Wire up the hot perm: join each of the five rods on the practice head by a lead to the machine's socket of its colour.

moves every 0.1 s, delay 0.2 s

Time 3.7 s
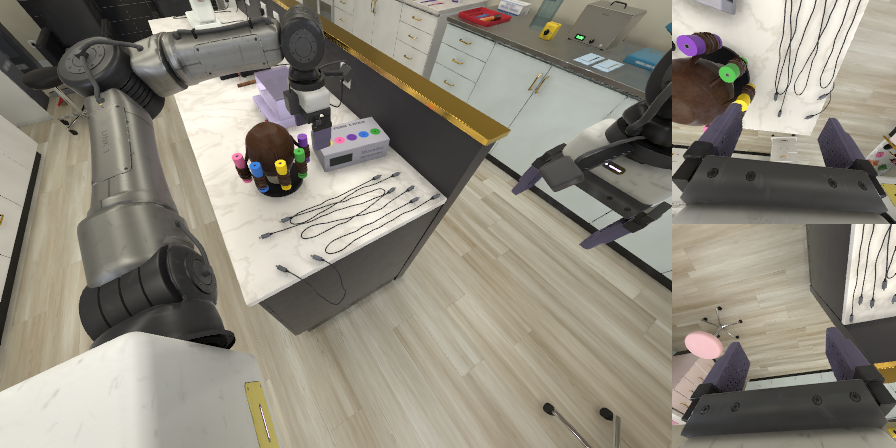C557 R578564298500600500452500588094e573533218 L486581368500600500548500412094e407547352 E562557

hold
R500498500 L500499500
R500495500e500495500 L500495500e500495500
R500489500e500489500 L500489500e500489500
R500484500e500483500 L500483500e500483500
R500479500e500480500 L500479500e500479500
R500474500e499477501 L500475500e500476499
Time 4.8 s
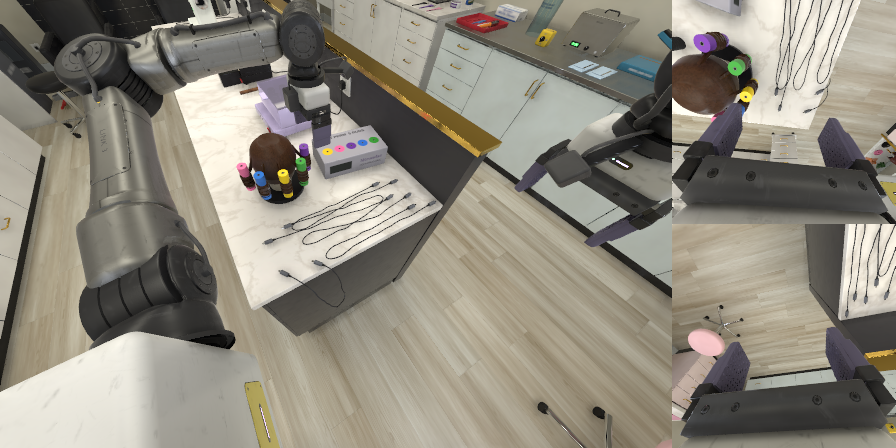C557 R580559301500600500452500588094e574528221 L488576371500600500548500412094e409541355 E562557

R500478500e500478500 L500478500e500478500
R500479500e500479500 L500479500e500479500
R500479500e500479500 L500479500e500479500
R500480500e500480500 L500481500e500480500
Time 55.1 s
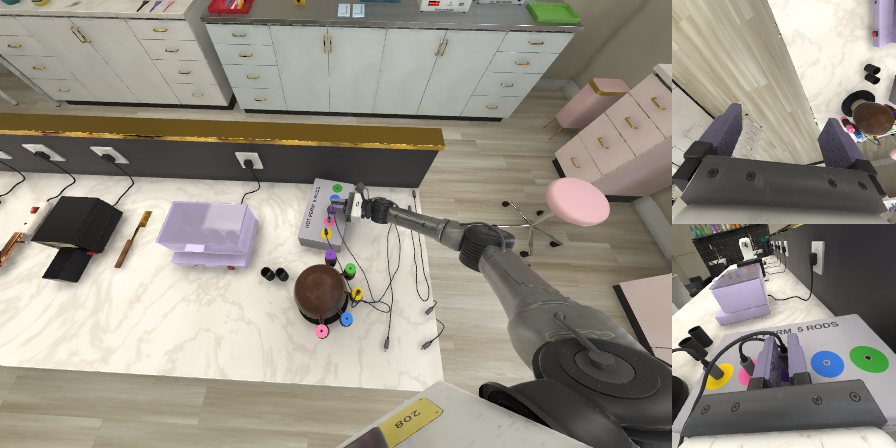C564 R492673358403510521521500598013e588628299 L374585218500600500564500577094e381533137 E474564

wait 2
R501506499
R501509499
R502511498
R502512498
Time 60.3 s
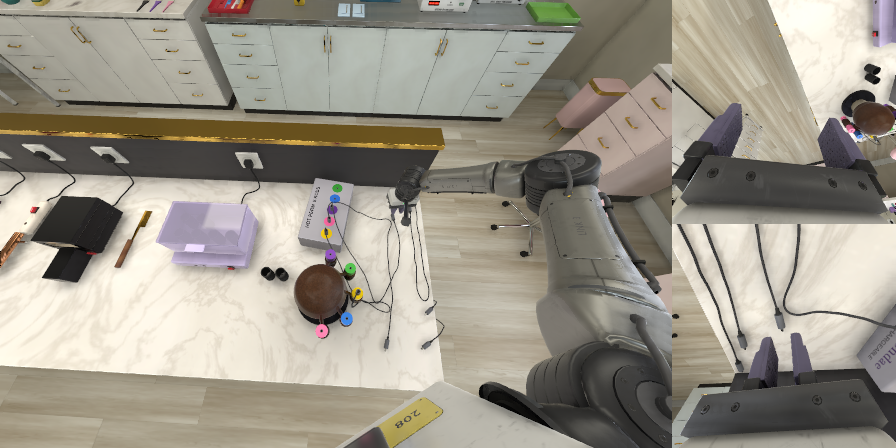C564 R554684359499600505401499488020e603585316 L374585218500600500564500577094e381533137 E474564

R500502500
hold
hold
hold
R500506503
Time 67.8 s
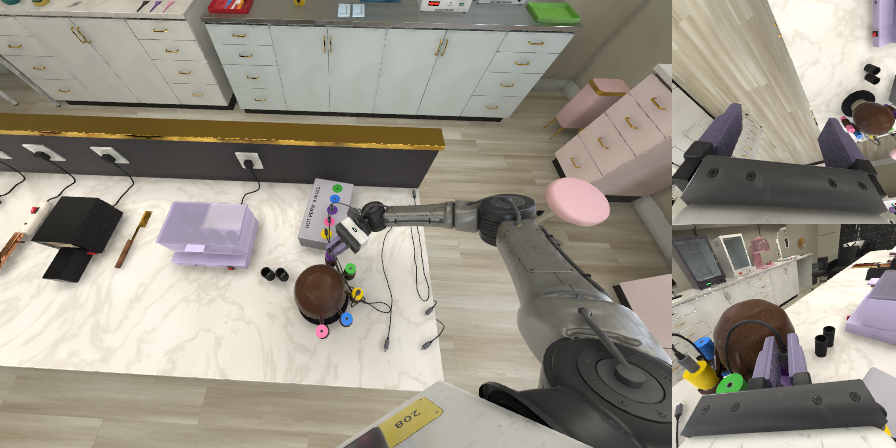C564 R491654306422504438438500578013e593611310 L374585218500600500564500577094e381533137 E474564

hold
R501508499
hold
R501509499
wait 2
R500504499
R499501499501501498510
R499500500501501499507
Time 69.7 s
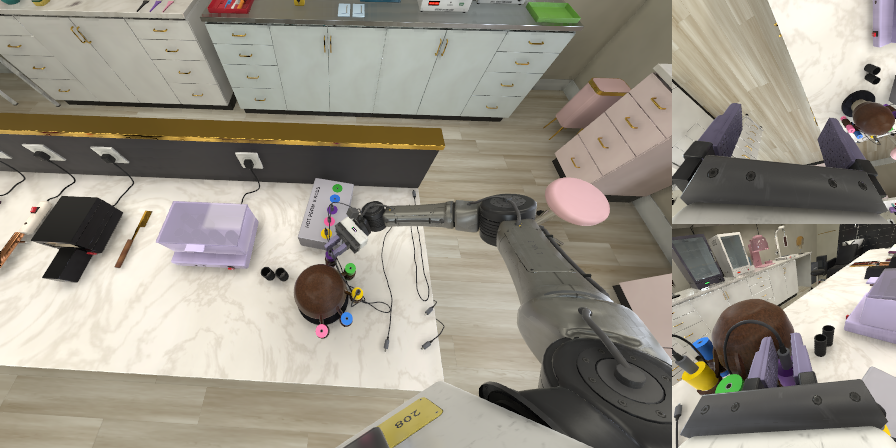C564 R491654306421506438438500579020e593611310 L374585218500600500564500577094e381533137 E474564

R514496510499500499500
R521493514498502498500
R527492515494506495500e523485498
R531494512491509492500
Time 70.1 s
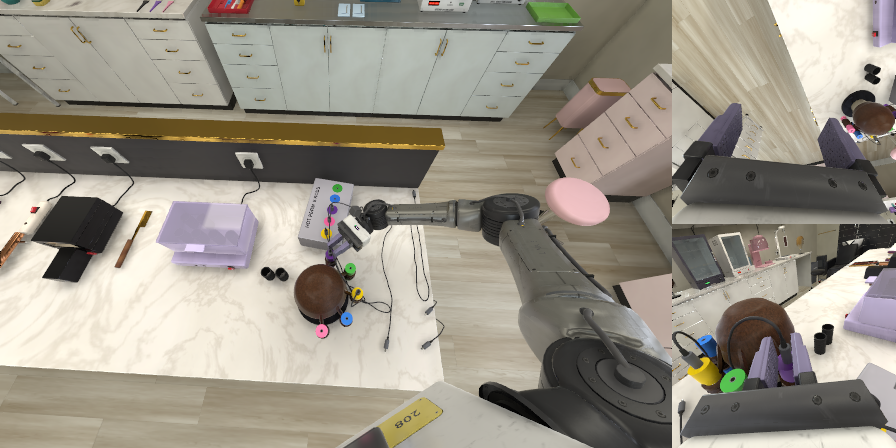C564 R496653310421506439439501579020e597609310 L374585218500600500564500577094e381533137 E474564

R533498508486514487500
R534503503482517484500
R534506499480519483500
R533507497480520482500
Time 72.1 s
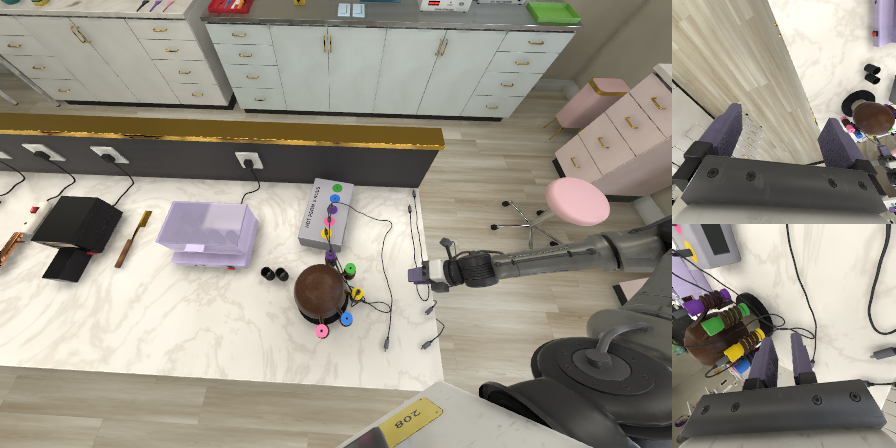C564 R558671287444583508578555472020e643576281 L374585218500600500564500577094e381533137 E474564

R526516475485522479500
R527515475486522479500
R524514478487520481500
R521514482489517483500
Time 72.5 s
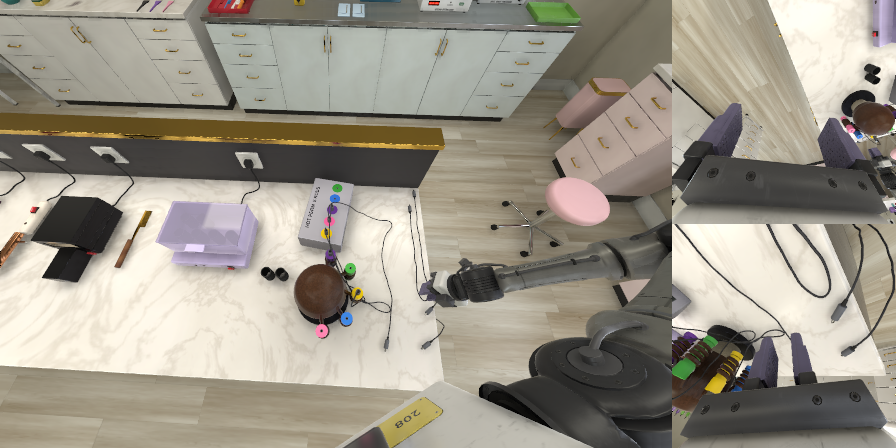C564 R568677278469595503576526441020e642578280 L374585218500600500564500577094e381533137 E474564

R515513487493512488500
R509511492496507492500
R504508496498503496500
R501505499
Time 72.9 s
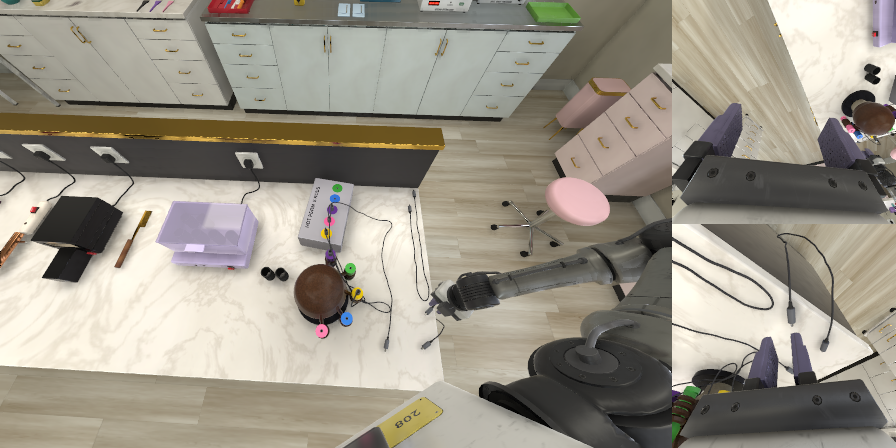C564 R576683271489599494564502423020e641583281 L374585218500600500564500577094e381533137 E474564

R501503500
hold
hold
R501508501500501500500
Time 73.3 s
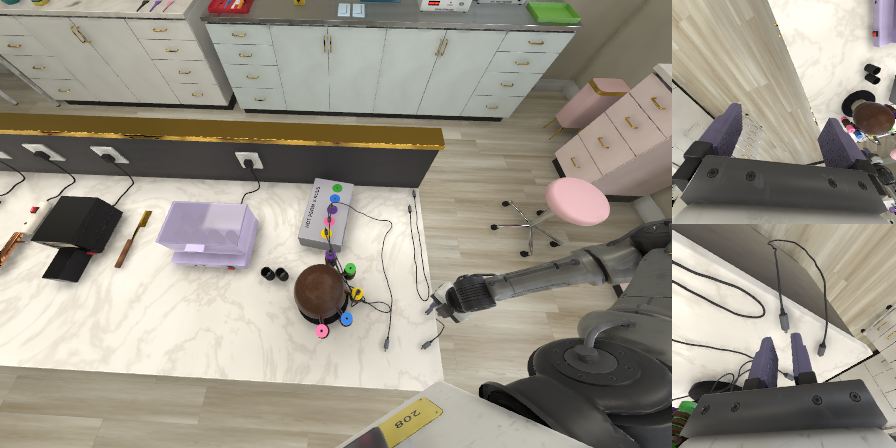C564 R576685270492599493563500422020e640584282 L374585218500600500564500577094e381533137 E474564

R502517501500502500500
R503526502500502501500
R504530503500502501500
R503528502
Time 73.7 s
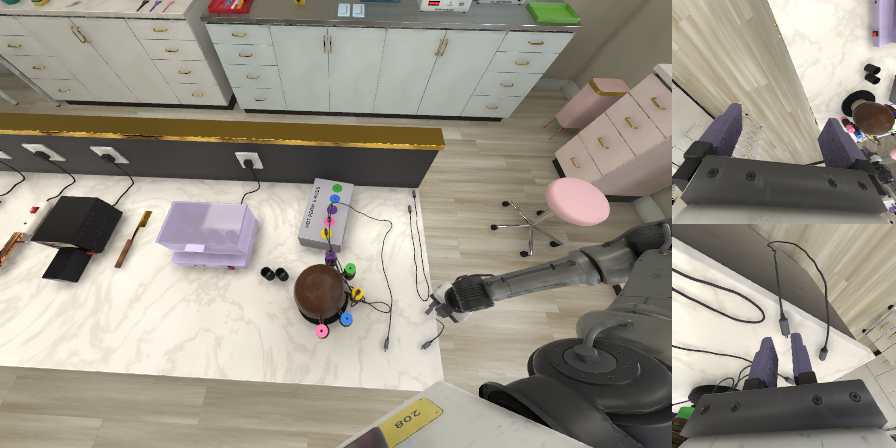C564 R577691271491599493561500421020e639588282 L374585218500600500564500577094e381533137 E474564

R501522500500501500500
R500514500
R501508501
hold
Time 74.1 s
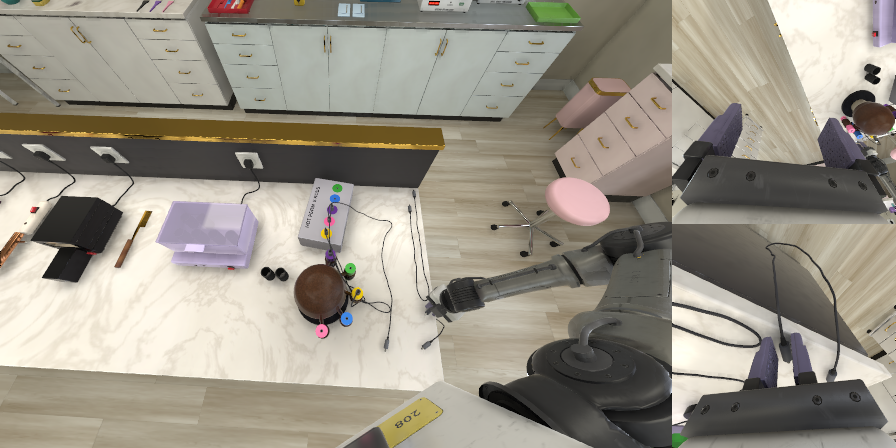C564 R578701271491599493560500420020e637594282 L374585218500600500564500577094e381533137 E474564

hold
R500500500500500500480
hold
hold
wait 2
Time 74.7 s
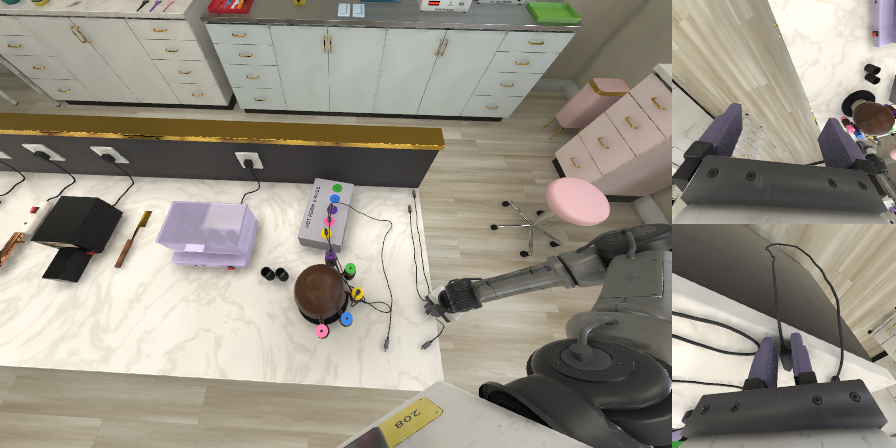C564 R578701271490599493560500420020e637595282 L374585218500600500564500577094e381533137 E474564

hold
hold
hold
hold
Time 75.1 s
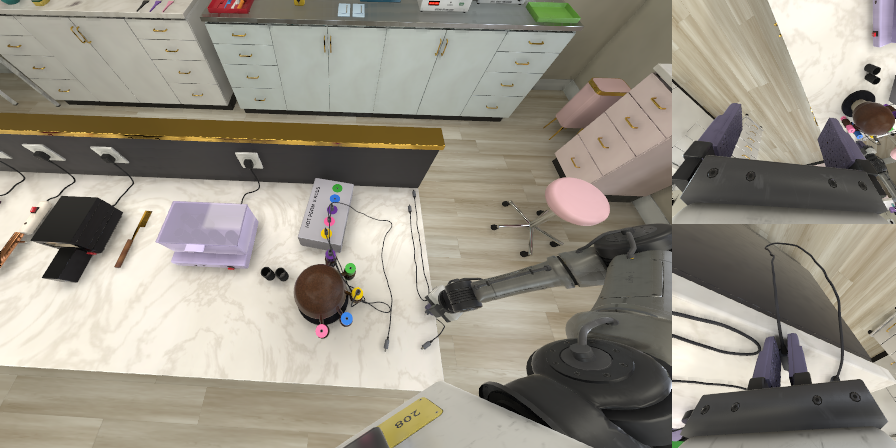C564 R578701271490599493560500420013e637595282 L374585218500600500564500577094e381533137 E474564

hold
R500496500
R499491500
R496485505501497502500
R491482512503494505500
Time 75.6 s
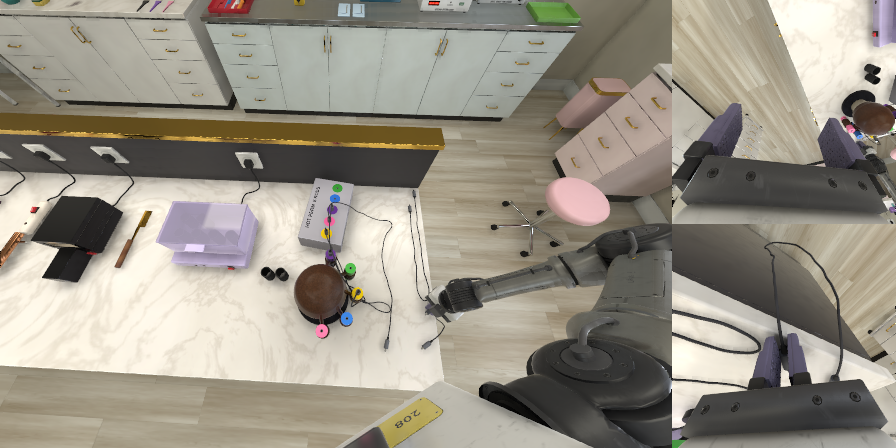C564 R578699271490599493560500420013e637593282 L374585218500600500564500577094e381533137 E474564

R483481522507489508500
R476481530510484511500
R469483537512480514500
R466485543514478516500
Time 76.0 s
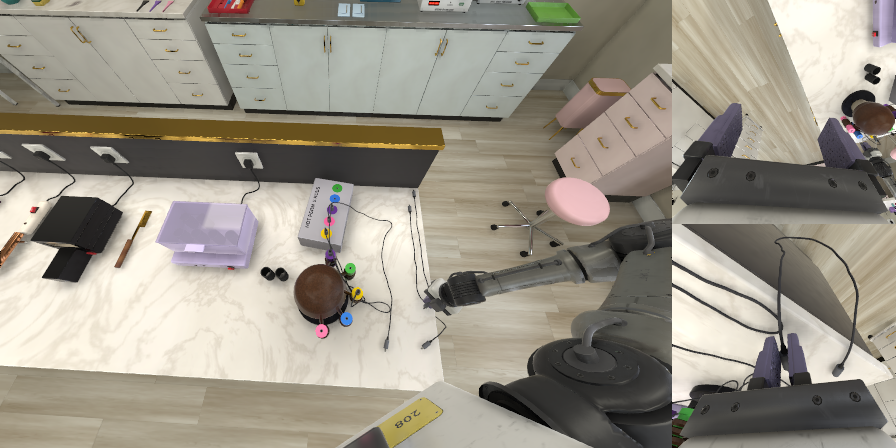C564 R570691282478598501573517434013e638589283 L374585218500600500564500577094e381533137 E474564

R465486545517477516500
R465486544519477515500
R464485544520477514500
R464485544521478513500
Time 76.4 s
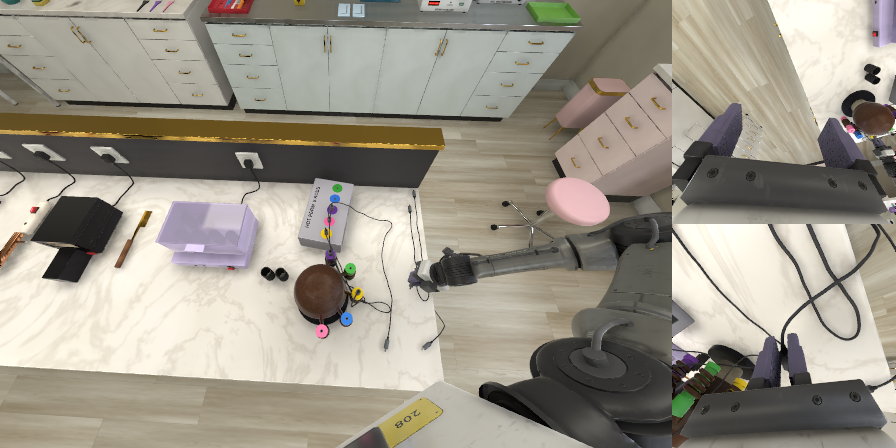C564 R557686298458590512582544463013e636589286 L374585218500600500564500577094e381533137 E474564

R465485544522478512500
R466485544523478512500
R466485544525479511500
R465485544526480511500
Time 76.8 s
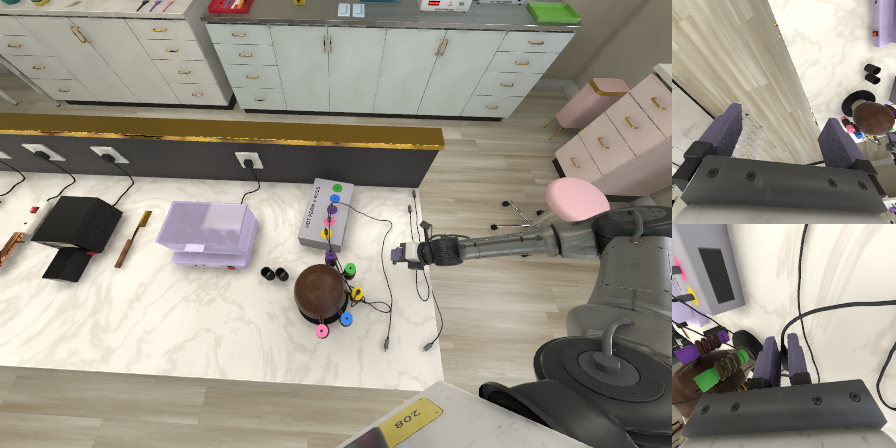C564 R543680316437575521578563507013e631591292 L374585218500600500564500577094e381533137 E474564

R465485543527481510500
R466484543528482510500
R467484543528483510500
R467484542529484509500
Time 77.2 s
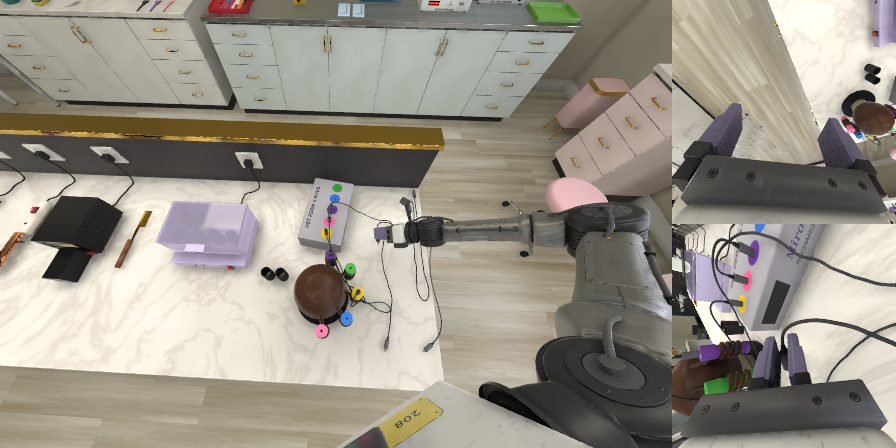C564 R526672337419552526557559558013e624599296 L374585218500600500564500577094e381533137 E474564

R466484543530486509500
R466485542531487509500e468531506
R467486541531488509500
R467486540530489508500
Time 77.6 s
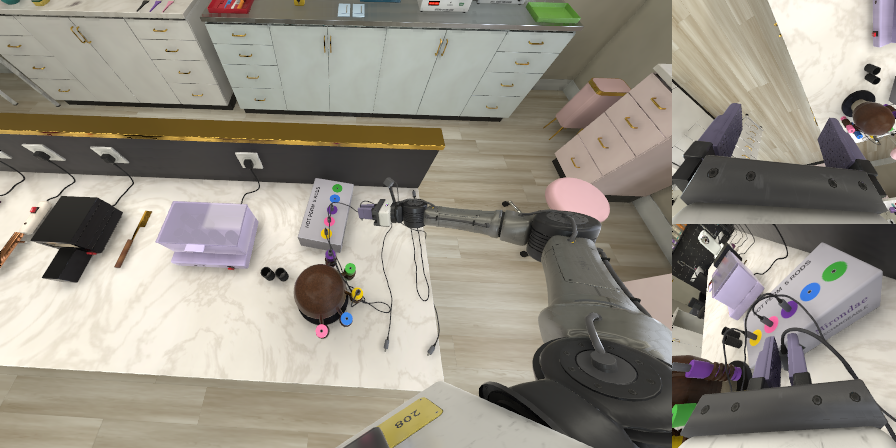C564 R514667353409533526537536585013e613611298 L374585218500600500564500577094e381533137 E474564

R468491533525491507500
R469497526519494505500
R474505517512497503500
R480510510506498501500
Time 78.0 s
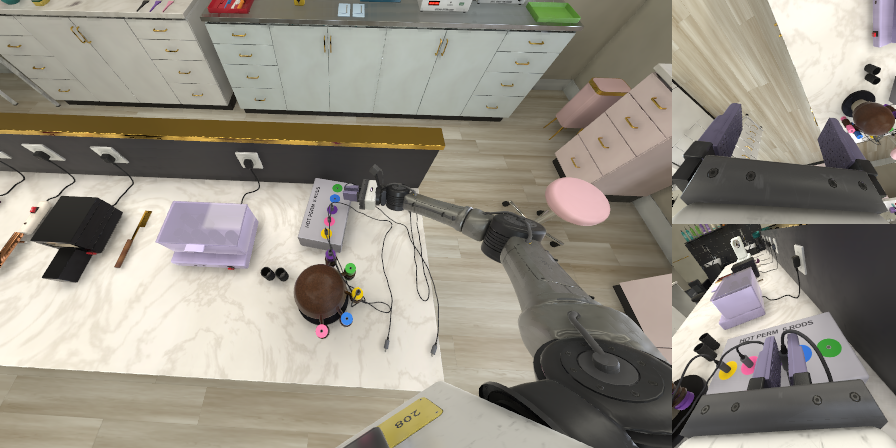C564 R499663368403513521522503598013e594621302 L374585218500600500564500577094e381533137 E474564

R488512504
R494511502
R498509501
R499506500
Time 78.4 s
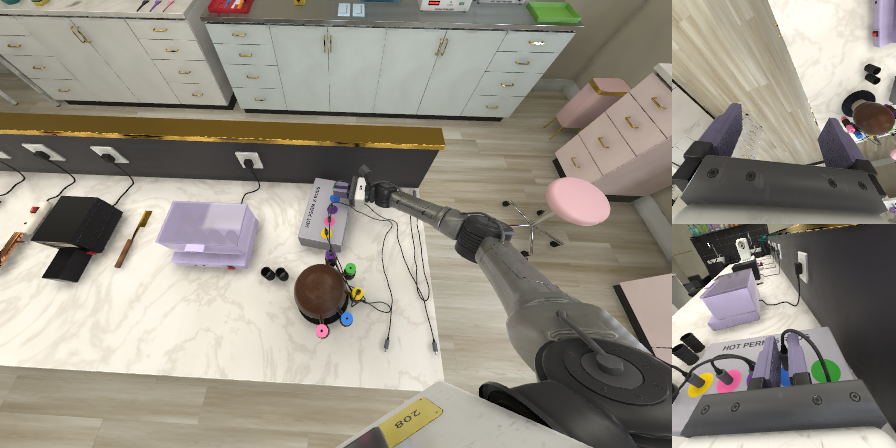C564 R495668370403512520521500598013e585624303 L374585218500600500564500577094e381533137 E474564

R500503500
hold
hold
hold
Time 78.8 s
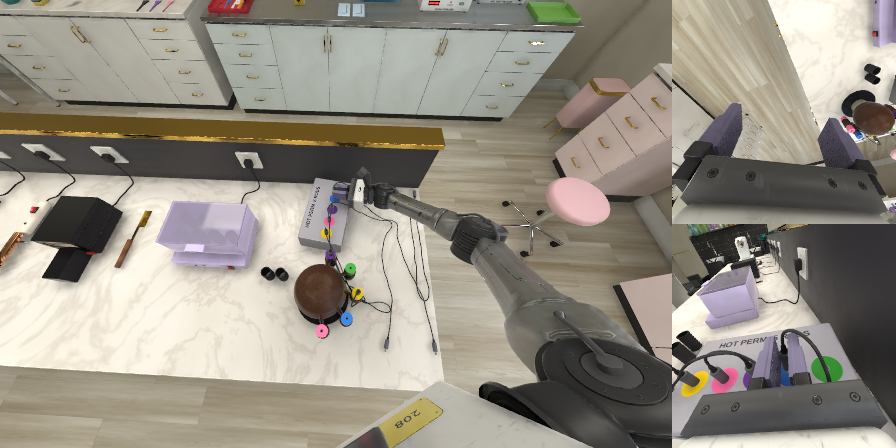C564 R494669370403512520521500598013e583625303 L374585218500600500564500577094e381533137 E474564

R499501501501500504500
R498502501501500506500
R498504499501500505500
R499504499
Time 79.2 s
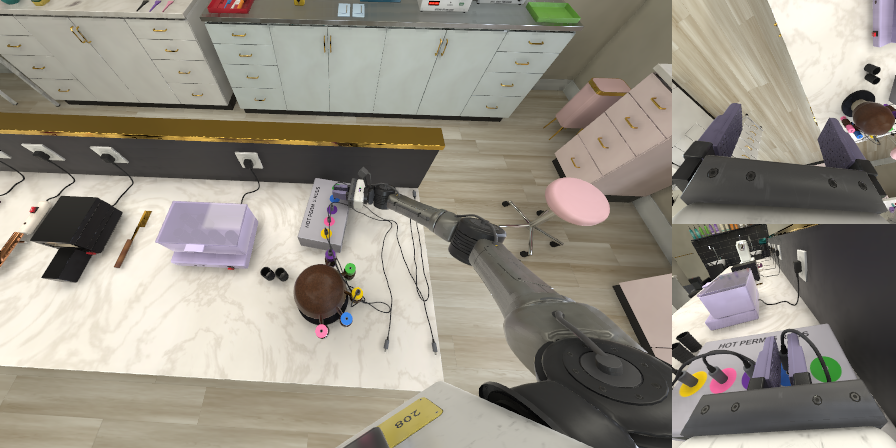C564 R494669370402508520521500598013e581627302 L374585218500600500564500577094e381533137 E474564

R501505500
R500505500
R500504500
R501503499
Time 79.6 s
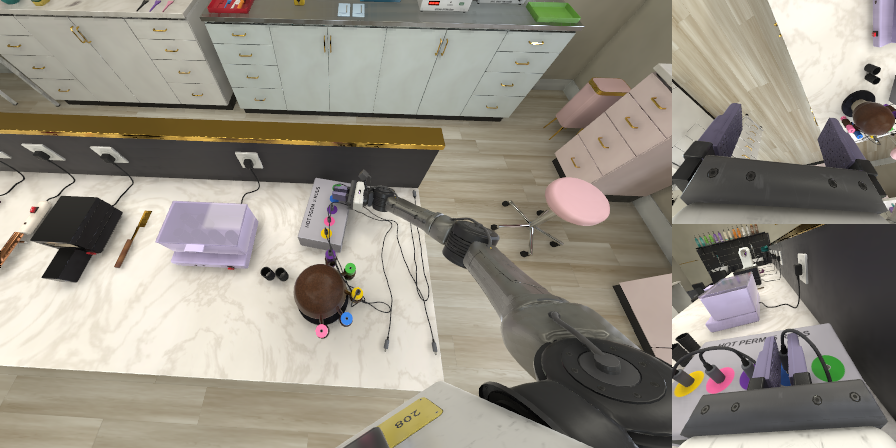C564 R494671370402506521521500598013e579628302 L374585218500600500564500577094e381533137 E474564

R502503499
R503503498
R504502498
R505502498
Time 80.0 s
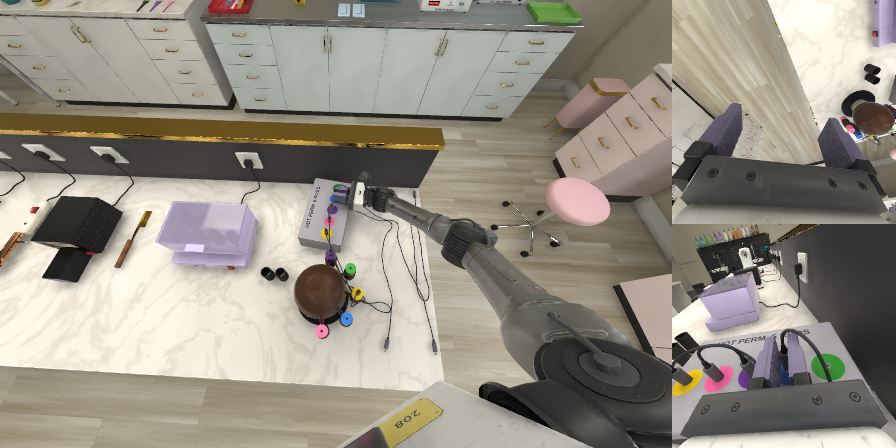C564 R494672370402505521521500598013e579628301 L374585218500600500564500577094e381533137 E474564

hold
hold
hold
R505503499
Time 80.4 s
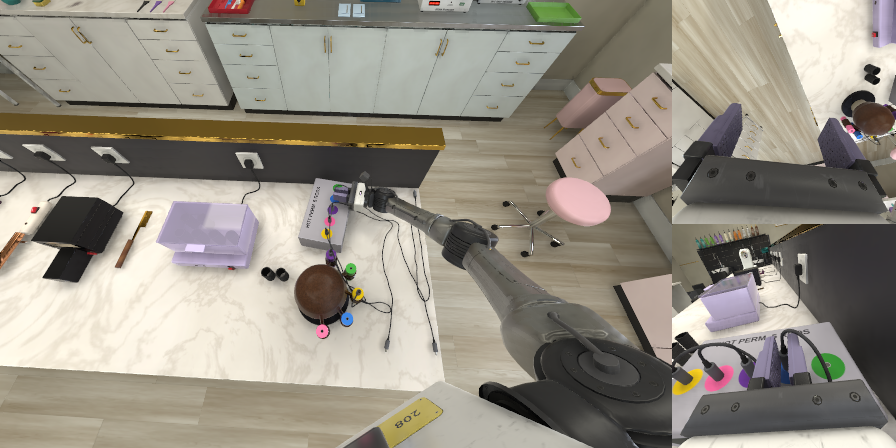C564 R495672370402505521521500598013e579629301 L374585218500600500564500577094e381533137 E474564

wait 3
R503504499
R501505499
R500505499
R501505499
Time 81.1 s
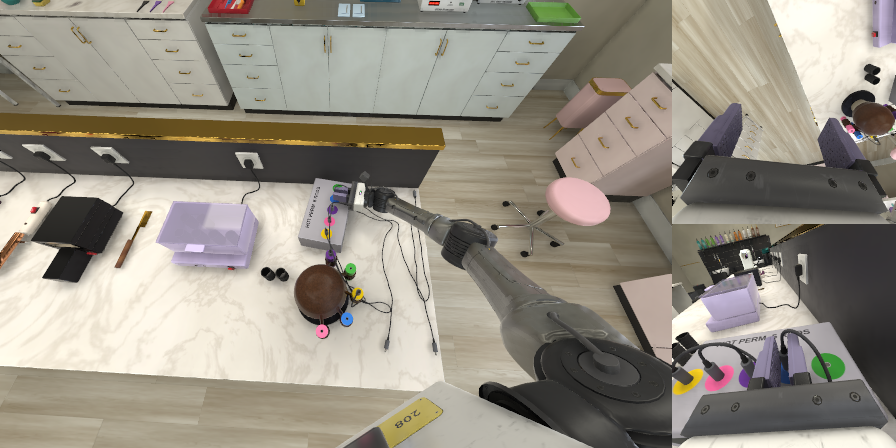C564 R495672370402505521521500598013e578629301 L374585218500600500564500577094e381533137 E474564

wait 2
R502506499
R502509498
R501511498
R501512498
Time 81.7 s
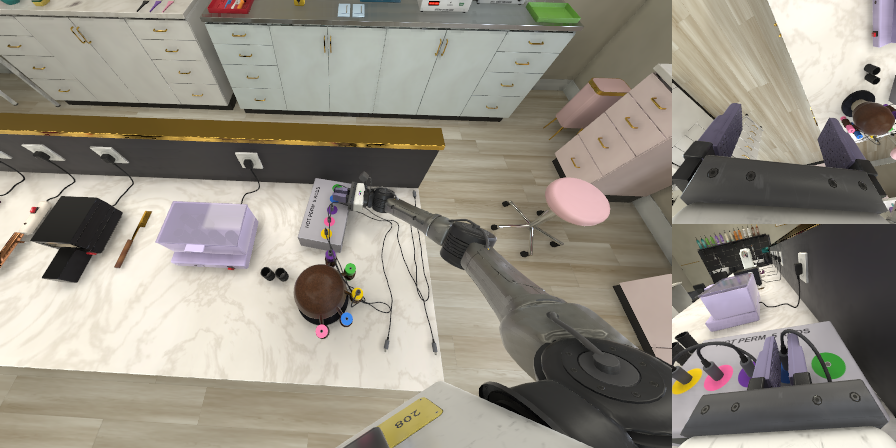C564 R494672370402504520520500598013e578629301 L374585218500600500564500577094e381533137 E474564

R501510498
hold
hold
R500504499
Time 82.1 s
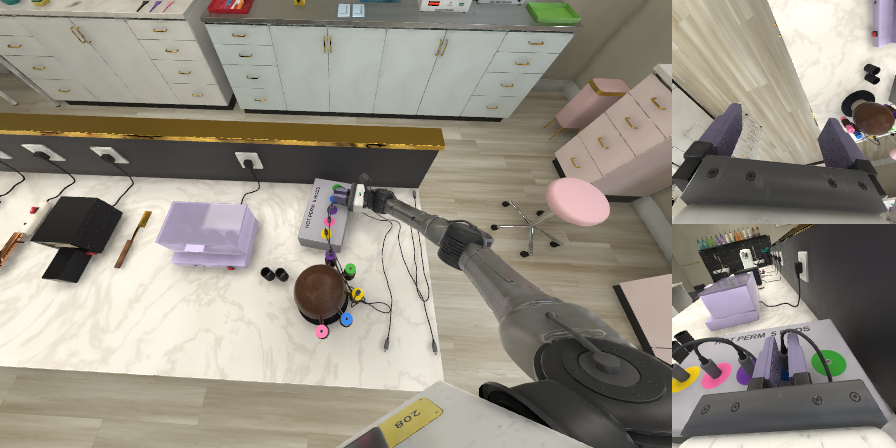C564 R494673370402504520520500598013e576629301 L374585218500600500564500577094e381533136 E474564

R499500500499501498510
R499499500499501498507
R499499500500500499500
hold
hold
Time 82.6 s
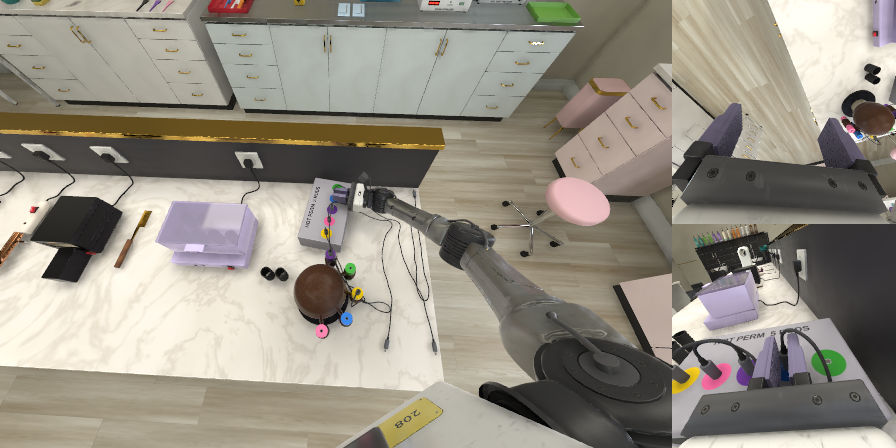C564 R494673370402506521521500598022e577629301 L374585218500600500564500577094e381533137 E474564

hold
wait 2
R504500500
R508499499
R517497497500500499500
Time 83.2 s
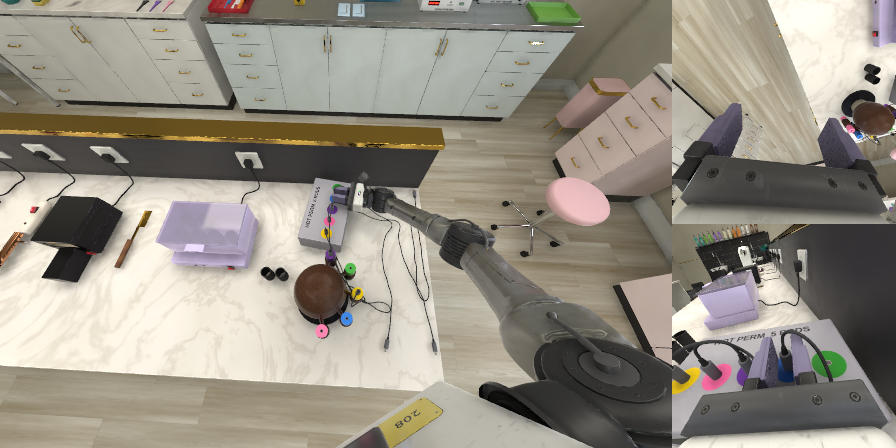C564 R494673370402506521521500598020e578629301 L374585218500600500564500577094e381533137 E474564

R525494495502499498500
R533493494505495494500e534485502
R536495494508492490500e534478506
R538498495512488485500
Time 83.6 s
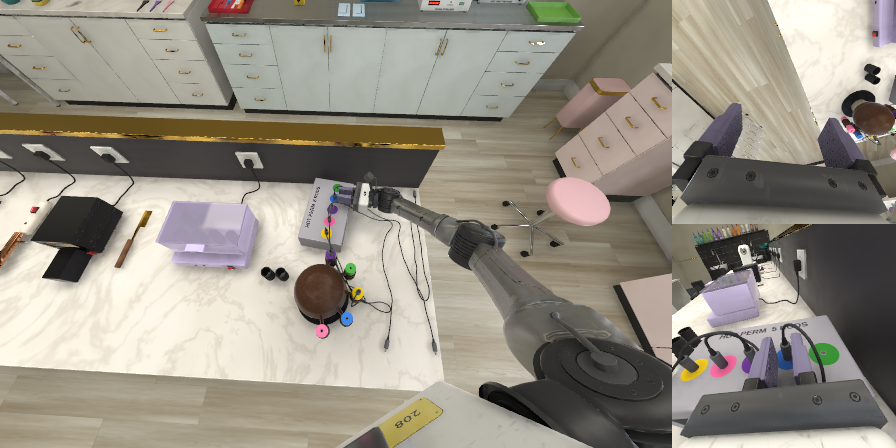C564 R502671368402508520520498598020e588626300 L374585218500600500564500577094e381533137 E474564

R538503495515485481500
R539506497517483478500
R538507499518483477500
R539508501519483476500
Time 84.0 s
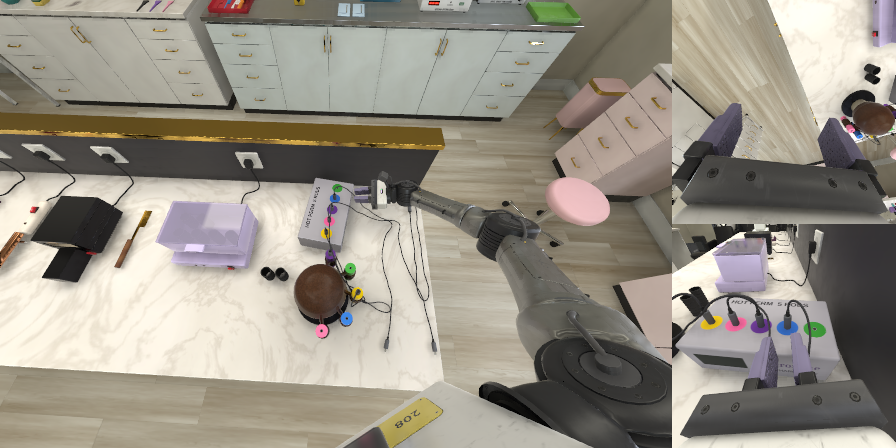C564 R518671366404529506499477597020e600615304 L374585218500600500564500577094e381533137 E474564

R539508502518482476500
R539508505518482477500
R539508507518483477500
R540508508518483477500
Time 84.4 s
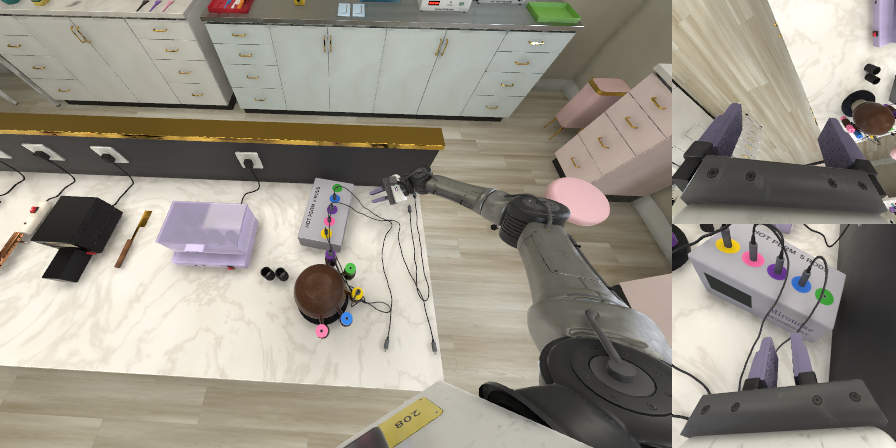C564 R535675366420560495464459584020e606604307 L374585218500600500564500577094e381533137 E474564

R540506509518483477500
R539506511518483477500
R539506513518483476500
R538506515518483476500e503483505
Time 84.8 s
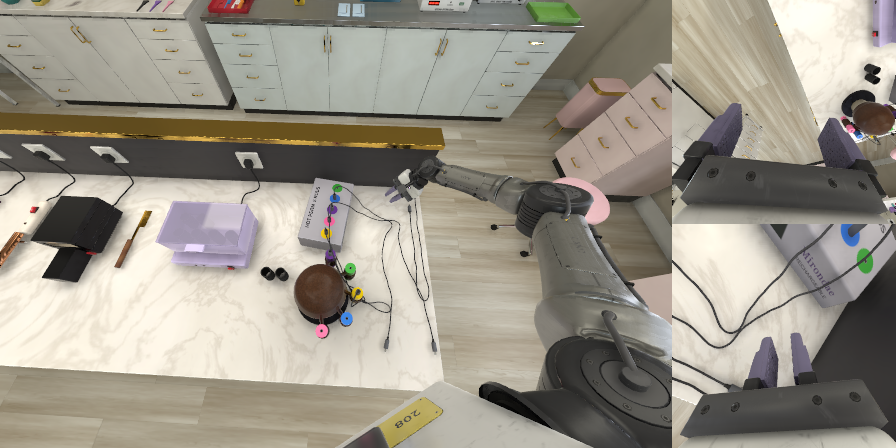C564 R554678371449586498428459556020e609596309 L374585218500600500564500577094e381533137 E474564

R538505517518483477500
R537504518518483477500
R536504517518483477500
R531504516516485480500
